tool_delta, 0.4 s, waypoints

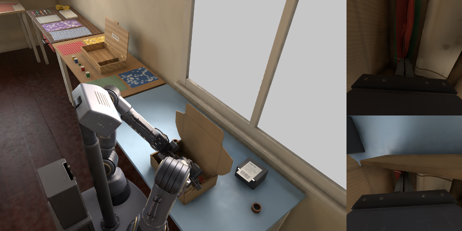R 155 1040 761, 42 86 30, -70 51 -50, 2. L 50 1039 906, 41 86 30, -70 51 -50, 2. Base. Camera 1070, 2 63 78, 100 -3 0

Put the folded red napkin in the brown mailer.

R501498500499500500501 L500500500500500500501 B500499500
